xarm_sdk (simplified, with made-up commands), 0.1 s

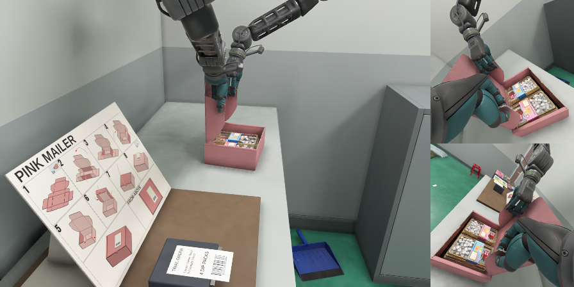R 85 -187 1011, 3 1 -100, -30 95 0, 3, tips 15 30 123, 21 49 123, 4 47 124, -12 69 121. L 3 -18 1012, 2 1 -100, -52 85 -1, 0, tips 16 -32 123, 20 -46 122, 4 -49 124, -12 -65 121. Base. Camera -695 817 1358, 60 -69 -40, -75 -66 1
right.set_servo_cartesian([84.8, -187.1, 1011.1, 179.9, 2.0, -162.7])
right.set_gripper_position(26)
right.move_thumb(14.7, 30.0, 123.2)
right.move_index(20.5, 48.6, 122.8)
right.move_middle(4.0, 47.1, 123.7)
right.move_ring(-12.5, 68.7, 121.0)
left.set_servo_cartesian([2.9, -17.9, 1011.5, -179.6, 1.2, -148.5])
left.set_gripper_position(0)
left.move_thumb(16.0, -32.3, 122.6)
left.move_index(20.0, -46.0, 122.2)
left.move_middle(3.8, -48.6, 123.9)
left.move_ring(-12.4, -65.2, 121.3)
base.move(0.0, 0.0, 0.0)

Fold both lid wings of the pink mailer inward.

right.set_servo_cartesian([84.5, -185.8, 1011.4, 179.8, 2.0, -162.5])
right.set_gripper_position(0)
right.move_thumb(16.7, 46.0, 118.2)
right.move_index(20.5, 41.6, 120.8)
right.move_middle(5.0, 42.1, 121.7)
right.move_ring(-12.5, 67.4, 120.8)
left.set_servo_cartesian([4.7, -21.1, 1011.6, -179.7, 1.6, -147.1])
left.move_thumb(16.5, -43.8, 118.9)
left.move_index(20.0, -40.0, 120.3)
left.move_middle(4.8, -41.6, 120.9)
left.move_ring(-12.4, -64.4, 120.4)
base.move(0.1, -0.2, 0.0)
